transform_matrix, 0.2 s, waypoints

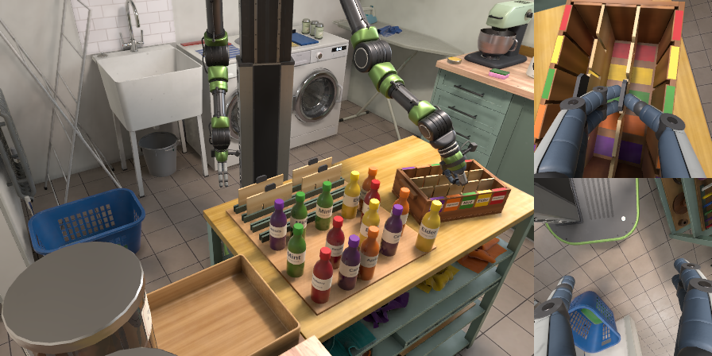R 99 -224 696, 9 0 -100, 100 -1 9, 126, tips 0 -75 146, 12 74 147, -12 74 147. L 654 530 976, -21 48 -85, 98 16 -15, 1, tips 0 9 145, 12 -10 146, -12 -10 146. Base. Camera 1658 -284 1731, -82 14 -56, 16 99 1
right matrix: 0.010 0.996 0.092 0.099 1.000 -0.010 -0.004 -0.224 -0.003 0.092 -0.996 0.696; gripper: 0.126; thumb: 0.000 -0.075 0.146; index: 0.012 0.074 0.147; middle: -0.012 0.074 0.147
left matrix: -0.062 0.976 -0.208 0.654 0.861 0.158 0.484 0.530 0.505 -0.149 -0.850 0.976; gripper: 0.001; thumb: 0.000 0.009 0.145; index: 0.012 -0.010 0.146; middle: -0.012 -0.010 0.146
base: 0.000 0.000 0.000

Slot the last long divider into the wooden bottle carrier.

right matrix: 0.009 0.995 0.102 0.099 1.000 -0.008 -0.007 -0.224 -0.006 0.102 -0.995 0.696
left matrix: -0.058 0.977 -0.203 0.655 0.862 0.152 0.484 0.530 0.504 -0.147 -0.851 0.976; gripper: 0.011; thumb: 0.000 0.014 0.145; index: 0.012 -0.015 0.146; middle: -0.012 -0.015 0.146
base: 0.000 0.001 0.000
